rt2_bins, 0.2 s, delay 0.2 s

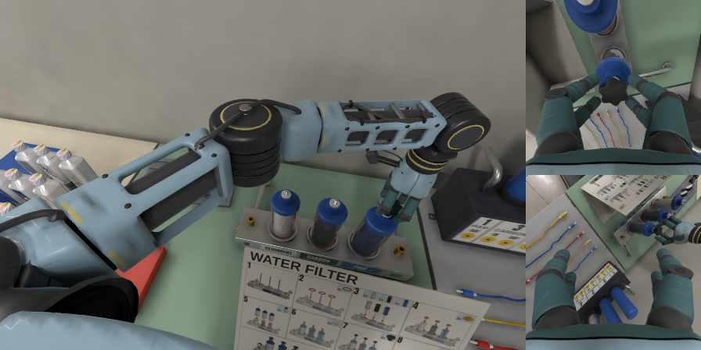R 375 -436 1254, 12 47 -88, 34 81 48, 112, tips 19 -66 131, 19 66 131, -19 66 131, -19 -66 131. L 506 -100 1061, 0 0 -100, 100 -7 0, 36, tips 19 26 131, 19 -26 131, -19 -27 131, -19 26 131. Base. Head 25 50. Camera 124 30 1508, 58 27 -76, 42 -91 0

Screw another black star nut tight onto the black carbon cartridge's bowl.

0 128 128 128 128 128 128 0 128 128 128 128 128 128 128 128 128 128 128 128 127 130 142 128 128 131 157 128 131 128 128 125 127 128 125 128 128 131 128 128 128 128 128 128
